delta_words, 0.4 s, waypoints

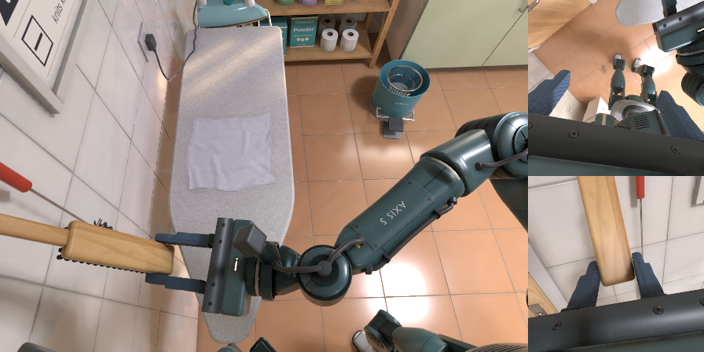R -142 421 90, -98 13 13, 12 -7 99, 41. L -47 318 -60, 0 100 0, 68 0 73, 110. Camera 1753, -2 90 45, 100 2 0

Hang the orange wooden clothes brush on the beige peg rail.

R left 85 down 46 near 5 tipnear 1 ccw 3 tipleft 12 close 10 L right 0
